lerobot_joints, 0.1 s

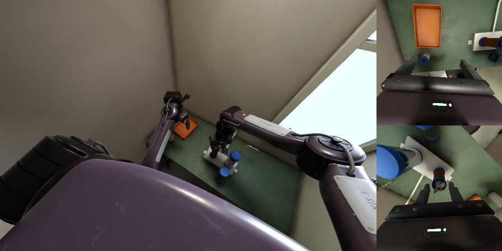R joints 74 1 -107 63 -67 -7 -58, 480 24 164, 0 0 -100, -52 86 0, 48. L joints 6 -1 7 104 11 -101 -35, 496 271 246, 15 -5 -99, -30 -95 0, 110. Torso joints 929. Base. Camera 121 33 849, 51 25 -82, 45 -89 0
{"right_j1.pos": 74.0, "right_j2.pos": 1.1, "right_j3.pos": -107.4, "right_j4.pos": 62.9, "right_j5.pos": -67.0, "right_j6.pos": -6.6, "right_j7.pos": -58.1, "right_grip.pos": 44, "left_j1.pos": 5.7, "left_j2.pos": -0.7, "left_j3.pos": 6.6, "left_j4.pos": 103.9, "left_j5.pos": 11.3, "left_j6.pos": -101.3, "left_j7.pos": -34.9, "left_grip.pos": 100, "t1.pos": 929.5, "forward.pos": 0.0, "left.pos": 0.0, "turn_left.pos": 0.0}

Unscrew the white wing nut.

{"right_j1.pos": 70.5, "right_j2.pos": 1.8, "right_j3.pos": -101.1, "right_j4.pos": 61.3, "right_j5.pos": -70.3, "right_j6.pos": -11.6, "right_j7.pos": -34.2, "right_grip.pos": 44, "left_j1.pos": 5.7, "left_j2.pos": -0.7, "left_j3.pos": 6.6, "left_j4.pos": 103.9, "left_j5.pos": 11.3, "left_j6.pos": -101.3, "left_j7.pos": -34.8, "left_grip.pos": 100, "t1.pos": 929.5, "forward.pos": -0.2, "left.pos": 0.1, "turn_left.pos": 0.0}
